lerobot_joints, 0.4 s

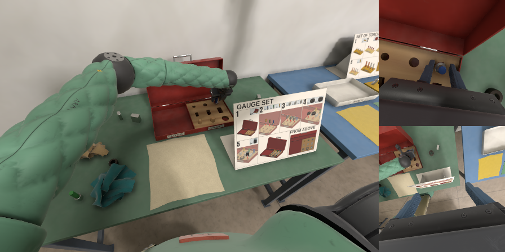R joints 164 67 -139 92 -66 111 -163, 624 -637 649, 0 0 -100, 0 -100 0, 110. L joints 87 -12 -112 67 68 -66 89, 818 -367 52, 43 0 -90, 0 -100 0, 36. Torso joints 758. Base. Head -14 49. Camera 139 -29 664, 63 -16 -76, -25 -97 0
{"right_j1.pos": 164.2, "right_j2.pos": 67.2, "right_j3.pos": -139.4, "right_j4.pos": 91.8, "right_j5.pos": -66.2, "right_j6.pos": 110.7, "right_j7.pos": -162.7, "right_grip.pos": 100, "left_j1.pos": 87.2, "left_j2.pos": -12.3, "left_j3.pos": -111.6, "left_j4.pos": 66.6, "left_j5.pos": 68.4, "left_j6.pos": -66.3, "left_j7.pos": 88.8, "left_grip.pos": 33, "t1.pos": 758.4, "forward.pos": 0.0, "left.pos": 0.0, "turn_left.pos": 0.0, "pan.pos": -14.3, "tilt.pos": 48.6}

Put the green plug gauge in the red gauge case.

{"right_j1.pos": 164.2, "right_j2.pos": 67.2, "right_j3.pos": -139.4, "right_j4.pos": 91.8, "right_j5.pos": -66.2, "right_j6.pos": 110.8, "right_j7.pos": -162.6, "right_grip.pos": 100, "left_j1.pos": 90.3, "left_j2.pos": -11.1, "left_j3.pos": -110.5, "left_j4.pos": 70.9, "left_j5.pos": 69.9, "left_j6.pos": -68.3, "left_j7.pos": 90.4, "left_grip.pos": 33, "t1.pos": 758.0, "forward.pos": 0.1, "left.pos": -0.2, "turn_left.pos": 0.0, "pan.pos": -14.3, "tilt.pos": 48.6}
